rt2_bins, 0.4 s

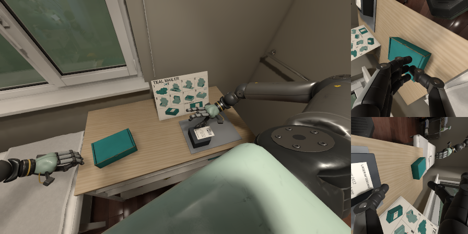R 420 -338 199, 13 86 -49, 10 48 87, 87, tips 0 -56 145, 23 103 129, 0 48 147, -23 103 129. L 520 264 185, 12 -63 -77, -17 75 -64, 0, tips 0 7 145, 23 -4 146, 0 -7 147, -23 -2 146. Base. Head -30 52. Camera 119 -38 777, 53 -31 -79, -50 -87 0

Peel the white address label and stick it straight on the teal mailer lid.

0 104 52 129 145 128 130 138 128 136 128 128 128 128 128 117 128 128 128 128 128 128 128 128 128 128 255 128 128 128 128 128 128 128 128 128 128 128 128 128 128 128 128 128
